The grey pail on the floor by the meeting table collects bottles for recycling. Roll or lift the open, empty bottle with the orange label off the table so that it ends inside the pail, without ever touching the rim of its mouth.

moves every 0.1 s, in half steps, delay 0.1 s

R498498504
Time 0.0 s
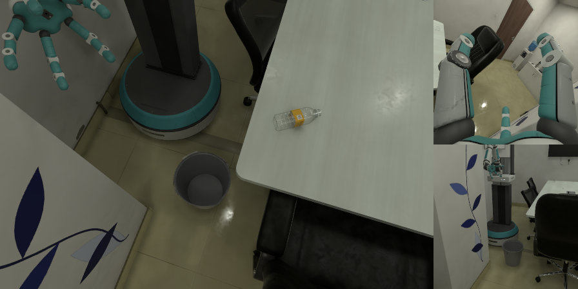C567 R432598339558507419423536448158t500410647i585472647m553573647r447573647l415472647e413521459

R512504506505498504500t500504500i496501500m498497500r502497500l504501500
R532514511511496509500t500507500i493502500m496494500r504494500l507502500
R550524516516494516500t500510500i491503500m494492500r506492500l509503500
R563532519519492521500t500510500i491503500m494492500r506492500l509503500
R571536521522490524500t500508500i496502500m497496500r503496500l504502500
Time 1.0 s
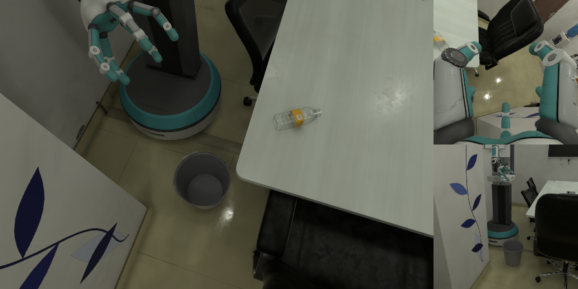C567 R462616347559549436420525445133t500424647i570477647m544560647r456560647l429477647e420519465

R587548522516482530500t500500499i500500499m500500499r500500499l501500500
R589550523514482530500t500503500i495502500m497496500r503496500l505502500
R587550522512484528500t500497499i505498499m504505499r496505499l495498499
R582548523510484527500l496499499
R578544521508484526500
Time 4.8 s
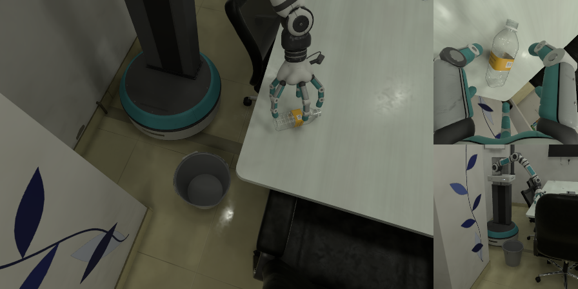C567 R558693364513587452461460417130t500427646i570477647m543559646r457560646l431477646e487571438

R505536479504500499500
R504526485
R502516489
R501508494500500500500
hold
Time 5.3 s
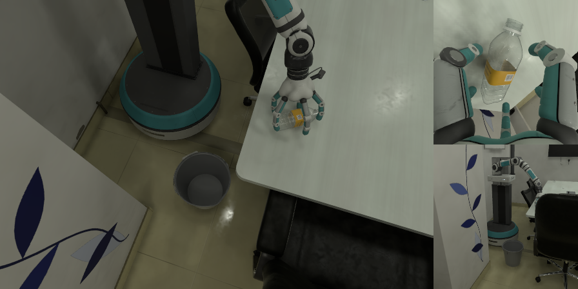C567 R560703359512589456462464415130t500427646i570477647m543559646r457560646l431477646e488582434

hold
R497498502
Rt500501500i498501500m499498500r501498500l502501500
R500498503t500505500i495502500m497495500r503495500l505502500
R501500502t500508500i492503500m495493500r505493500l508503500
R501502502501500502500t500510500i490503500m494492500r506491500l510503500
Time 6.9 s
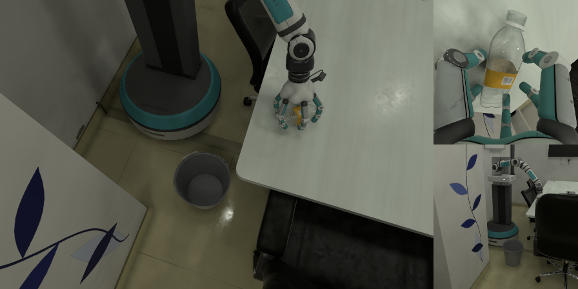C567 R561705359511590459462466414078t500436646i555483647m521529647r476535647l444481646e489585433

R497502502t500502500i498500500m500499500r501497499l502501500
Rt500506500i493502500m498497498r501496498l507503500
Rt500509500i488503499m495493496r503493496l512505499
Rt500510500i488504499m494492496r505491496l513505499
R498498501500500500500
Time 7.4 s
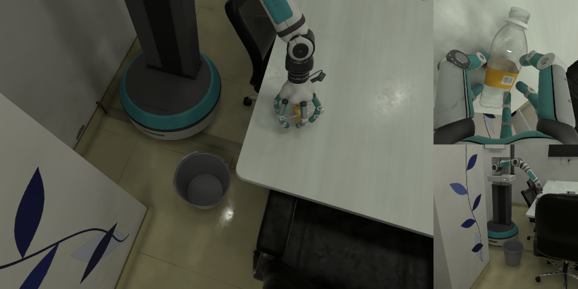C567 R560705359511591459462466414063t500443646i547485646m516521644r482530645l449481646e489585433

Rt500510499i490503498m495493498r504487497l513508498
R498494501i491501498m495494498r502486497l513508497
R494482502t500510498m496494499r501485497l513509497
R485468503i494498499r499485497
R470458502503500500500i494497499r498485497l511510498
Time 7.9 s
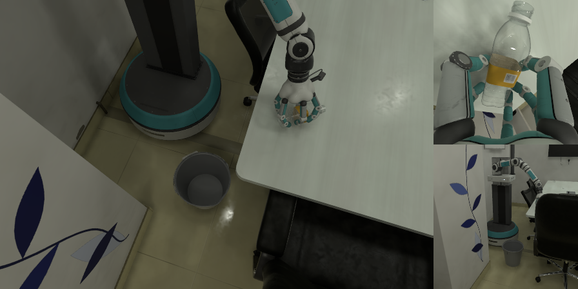C567 R560703359511591459462466414051t500447646i541489645m510513642r487528645l454481646e488584433

R451456500507500503500t500509499
R431456495511498502500
R413462491514496500500r497484496l510511497
R401468489517496496500
R397474489515494494500
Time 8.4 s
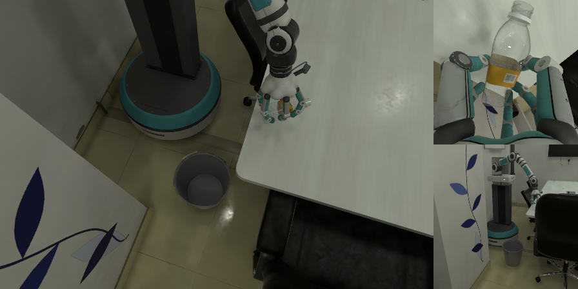C567 R542693357512594468464474411050t500447646i541489645m510513642r487528645l454481647e480569431

R393478487513496494500i495496500r496484496l510512497
R393482487510498490500
R393484487506498488500
R395486486502500486500
R403490488500500486500i495496499l510513497
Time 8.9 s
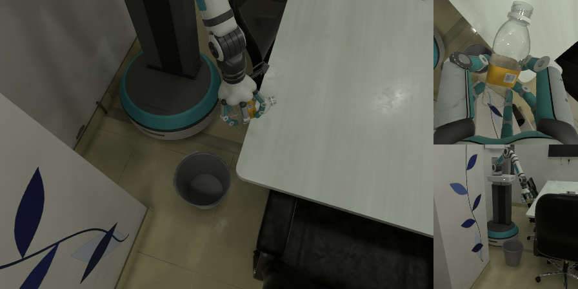C567 R513688353521595477464485408050t500447646i541488646m510513642r487528645l454482647e462555426

R411492492498502487500
R421494492496504488500
R429494494495504489500
R434494493492502489500i495495499l509514497
R438496495492502489500
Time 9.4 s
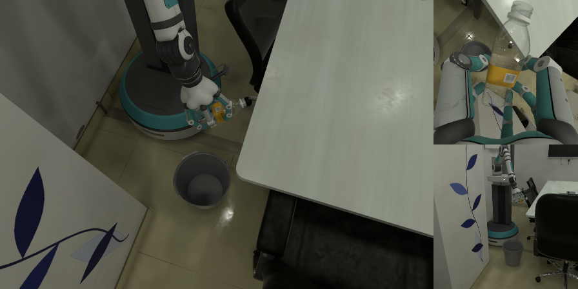C567 R492686350532591473460487409050t500447646i541488646m510513642r487528645l454482647e448548424

R442496494492504489500
R448498495491504491500
R453498496490504492500
R459496497491504494500
R470496499494504495500i495494499m498498499
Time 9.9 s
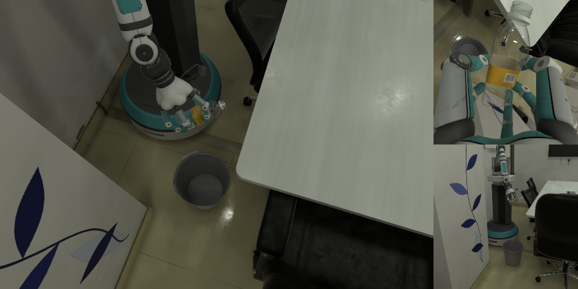C567 R477686347539585465456484412050t500447646i541488646m510513642r487528645l454482647e438546422

R486498500
hold
hold
hold
hold
hold
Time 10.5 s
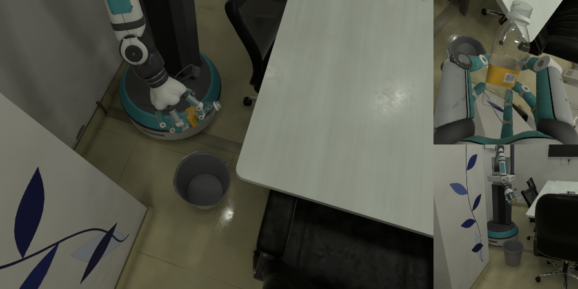C567 R474686347540584463454483413050t500447646i541488646m510513642r487528645l454482647e436546422

R501498504
hold
Rm497498498
R500496503
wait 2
R500502503
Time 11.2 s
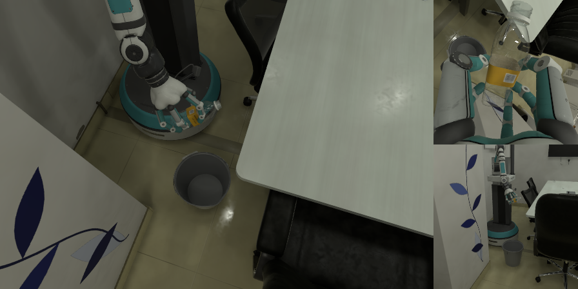C567 R475686347540584463454483413050t500447646i541488646m509513642r487528645l454482647e436546422

R500506503e500510497
R498512501e500518500
R498520501e500524500
R498526504e500530500
R500532503e500534500
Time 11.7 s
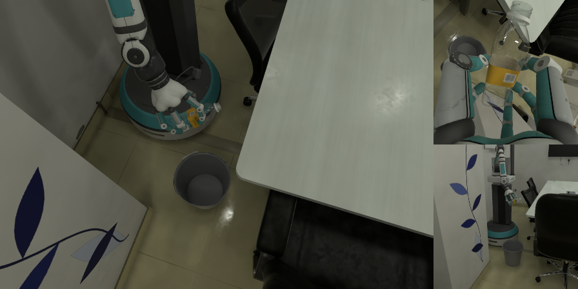C567 R475689347540584463454483413050t500447646i541488646m509513642r487528645l454482647e436549422

R500536503e502540499
R500542503e500544497
R500548503e501548494
R498548501e501548494
R498540501e500544497
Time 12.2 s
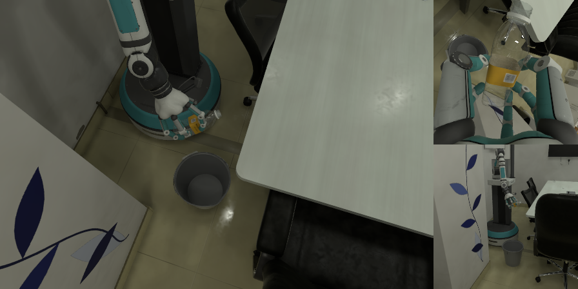C567 R475701347540584463454483413050t500447646i541488646m509513642r487528645l454482647e436560421

R498538504e500542500
R498538504e500542500
R500540503e502542499
R500536500e500540500
R500536503e500542500
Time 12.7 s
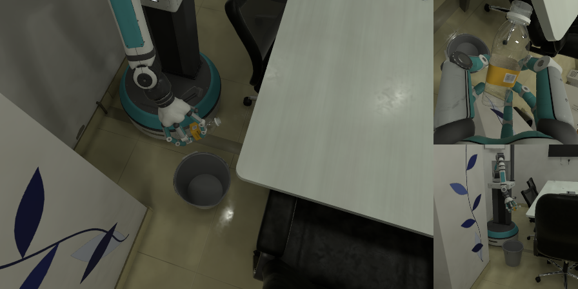C567 R475713347540584463454483413050t500447646i541488646m509513642r487528645l454482647e436572421

R500538503m498497498e500542500
R500542503e500544497
R498540501e500544497
R498536501e500540500
R498534501e500540500
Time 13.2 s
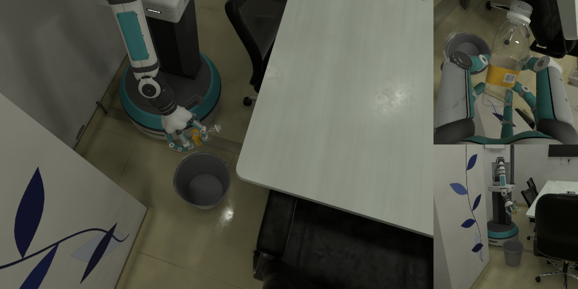C567 R475724347540584463454483413050t500447646i541488646m509513642r487528645l454482647e437583421

R500536503e500540500
R500540503e500544497
R500540503e500542497
R500534503e500538500
R498532501e500538500
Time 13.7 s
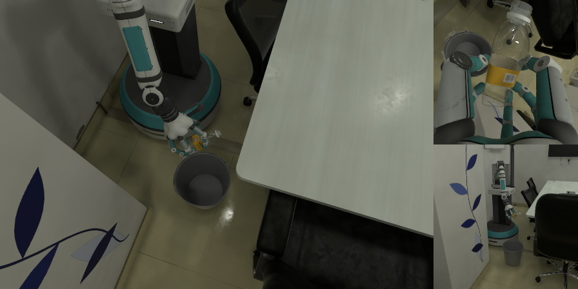C567 R475735347540584463454483413050t500447646i541488646m509513642r487528645l454482647e436594421

R498536501e500540500
R498542501e500544497
R500540503e502542499
R500536503e500540500
R500534503e500540500
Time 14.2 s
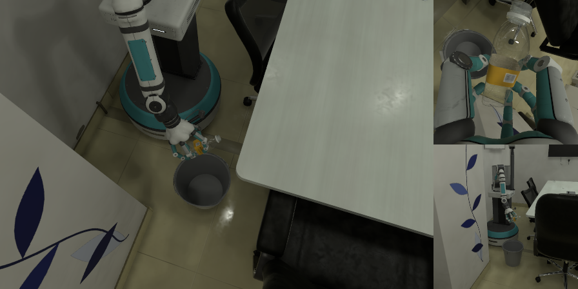C567 R475746347540584463454483413050t500447646i541488646m509513642r487528645l454482647e436605421

R498534501e500540500
R498538501e502542499
R498540501e500544497
R501538502e500542500
R501538502e502542499
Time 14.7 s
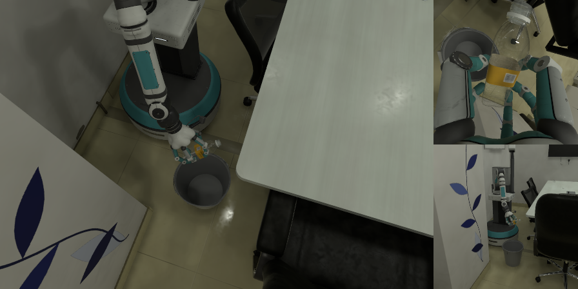C567 R474757347540584463454483413050t500447646i541488646m509513642r487528645l454482647e436616421

R500536503e500540500
R498538501e499542498
R498540501e500544497
R500538503e500542500
R500538503e500542500
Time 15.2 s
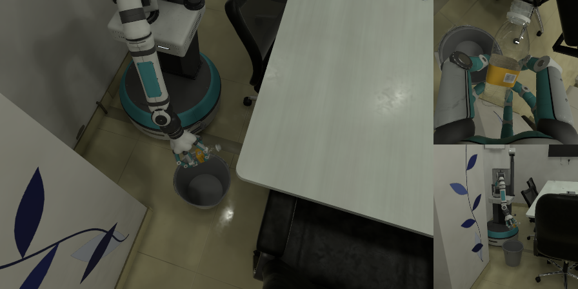C567 R475768347540584463454483413050t500447646i541488646m509513642r487528645l454482647e436627421

R498538501e500542500
R500538500e500542500
R500538500e500542500
R500536503e500540500
R500530503e500536503
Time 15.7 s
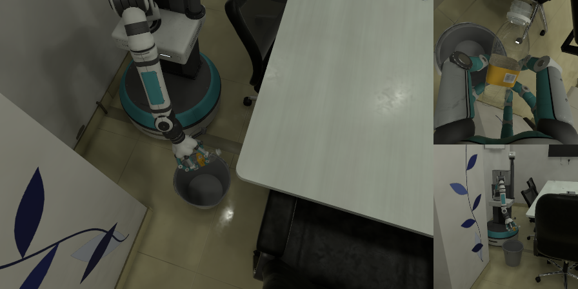C567 R475779347540584463454483413050t500447646i541488646m509513642r487528645l454482647e436639421

R498524501e499530506
R498518501e500524503
R498510501e500514500
R501504502
hold
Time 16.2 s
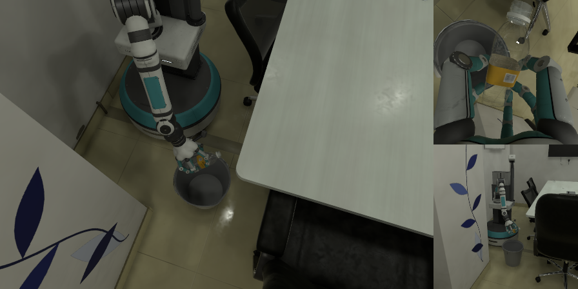C567 R474785347540584463454483413050t500447646i541488646m509513642r487528645l454482647e436646422

hold
R500516500506500505500
R499534498512500511500
R499542498513500515500
R499540498512500514500
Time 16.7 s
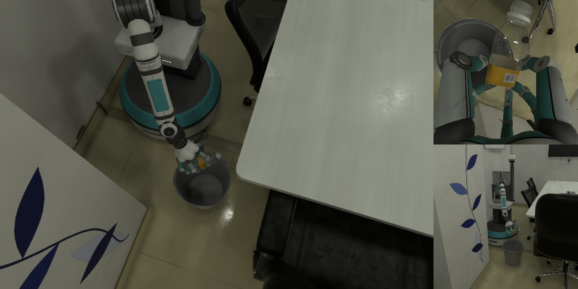C567 R475790347536587467455486412050t500447646i541488646m509513642r487528645l454482647e438648420

R499540498512500514500
R499544498513500515500
R499546498513500515500
R499548498513502515500
R499558498512502516500
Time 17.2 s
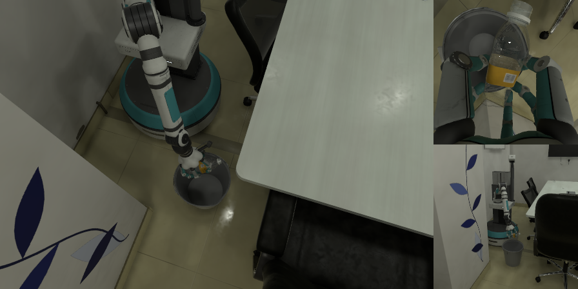C567 R474802347524595478457490410050t500447646i541488646m509513642r487528645l454482647e442658414

R499582498514500520500
R497600500511500519500
R498608501503502515500
R500606503496502508500
R498606501493500505500
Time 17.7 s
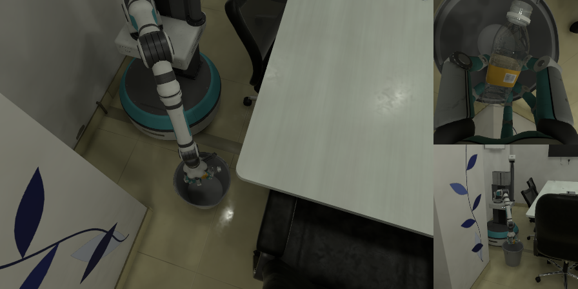C567 R474826346508599487457492410050t500447646i541488646m509513642r487528645l454482647e449678406

R498606501494500502500
R501608502496500501500
R501606502496500501500
R500606503494500502500
R498602501
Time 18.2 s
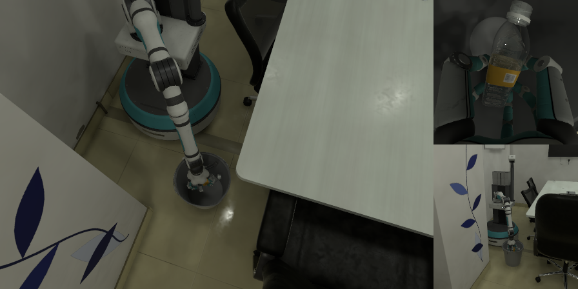C567 R474856346505599484458488410050t500447646i541488646m509513642r487528645l454482647e452705403

R500594500496500501500
R500584500
R501574502
R500562500497500500500
R500550500
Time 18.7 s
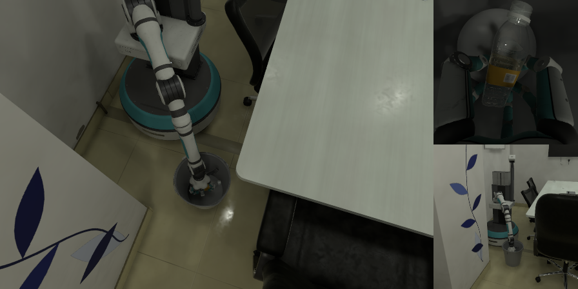C567 R474882346504598481457485411050t500447646i541488646m509513642r487528645l454482647e451733407

R498536501497500500500
hold
R500500500
hold
hold
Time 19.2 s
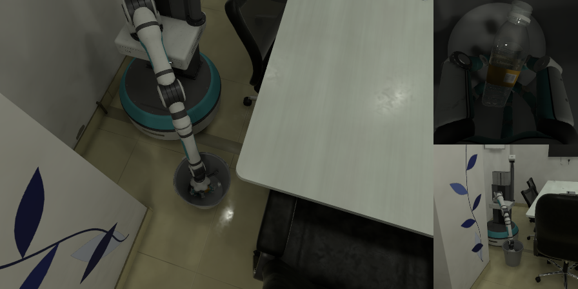C567 R474890346504598480458484411050t500447646i541488646m509513642r487528645l454482647e450743411

R500498500
Rt500508499i497498500r497486497l509510498
Rt500503500i498498500m499499499r500495499l504505499
Rt500499500i500499500m500501500r499500500l499500500
Ri500499500r499500500
Ri501499500m500501500r498500500l499501500
Rt500499500m501501500r498500500l499501500
Rt500498500i502498500m502502500r497502500l498501500
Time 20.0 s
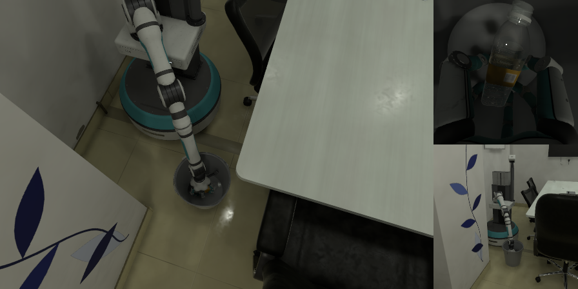C567 R474890346504598480458484411054t500445647i542489646m510514642r488529645l452480647e450744411

Rt500494500i508495500m505507501r492506500l494501500
Rt500490500i513493500m511515503r486513501l490501500
Rt500489499i514493500m515520503r480517500l486500499
Rt500490500i512496501m516522503r483516501l488498500
Rt500493500i508498500m515520501r488512500
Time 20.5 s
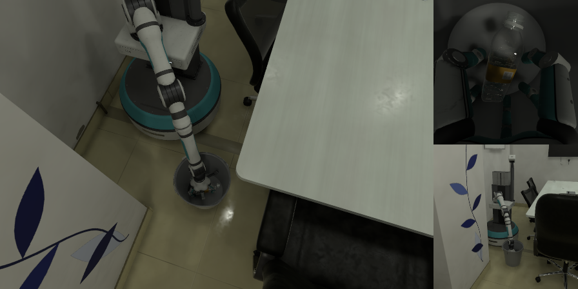C567 R474890346504598480458484411089t500433646i556482646m523531645r471544646l440481647e450744411

Rt500497500m512517501l498499500
Rt500501500i502499500m508512500r497503500l501500500
R500496500m505507500l502500500
R500482500t500502500l502500500
R500460500t500503500
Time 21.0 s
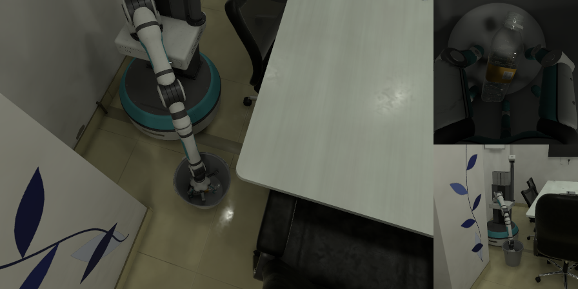C567 R474890346504598480458484411117t500430646i562480647m538552647r462553647l437479647e450744411

R500440500t500503500
R500426500t500503500
R498412501t500503500
R498400501500500503500
R500394500
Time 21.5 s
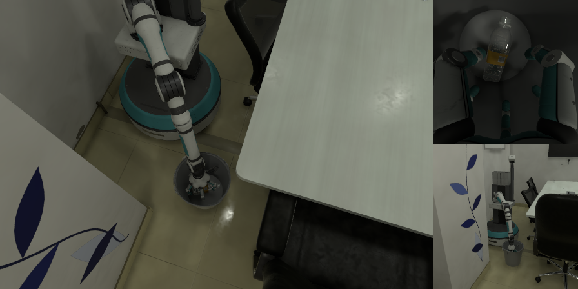C567 R474871346504598479458483411114t500434646i562480647m538552647r462553647l437480647e452723405

R501392502t500499500i502500500m501501500r499501500l499500500
R500392500t500495500i505499500m503504500r497504500l496499500
R500392500501500502500t500492500i508498500m505507500r495507500l493498500
R500392500t500490500i510497500m506509500r494508500l490497500
R500392500500500503500t500490500i510496500m507509500r493509500l489497500
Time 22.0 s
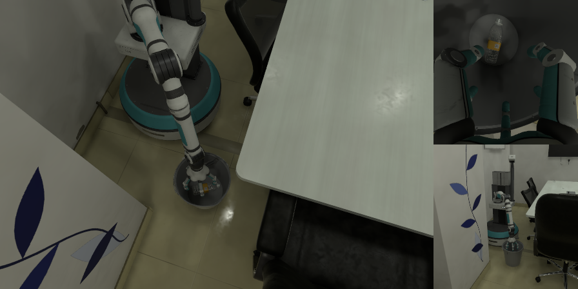C567 R474841346503598479458482411127t500428646i568478647m542558647r458558647l433478647e453693404

R500394500501500504500t500490500i511496500m507509500r493509500l489496500
R500396500t500489500i511496500m506509500r493509500l490496500
R500404500t500491501i509497500m506508500r494508500l491497500
R500414500500500503500t500494500
R501430502
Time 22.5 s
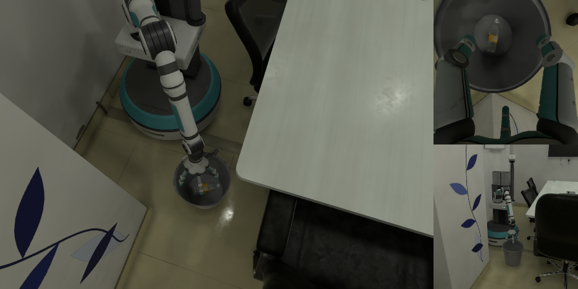C567 R474814346501598479458481411158t500411647i585472647m553572647r447572647l415472647e451669411

R501446502
R500468500
R498486501
hold
hold
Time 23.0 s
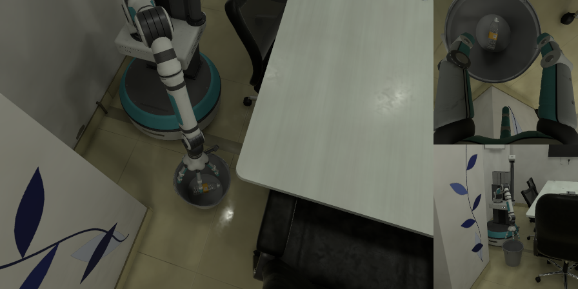C567 R474804346500598479458481411158t500410647i585472647m553573647r447573647l414472647e450661415

hold
hold
R500498500
hold
R500498500
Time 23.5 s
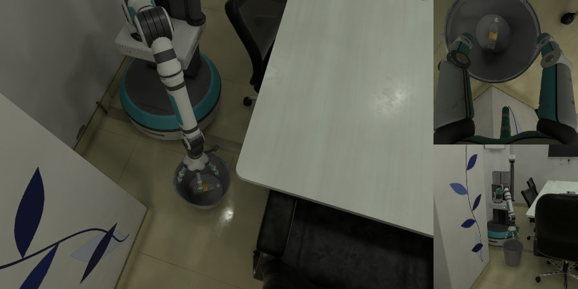C567 R474804346500598479458481411158t500410647i585472647m553573647r447573647l414472647e450661415

hold
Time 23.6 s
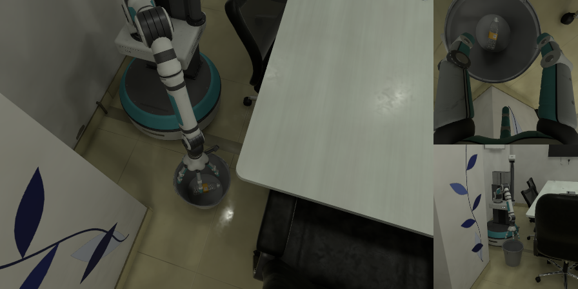C567 R474804346500598479458481411158t500410647i585472647m553573647r447573647l414472647e450661415

R500498500
hold
hold
hold
hold
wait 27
done
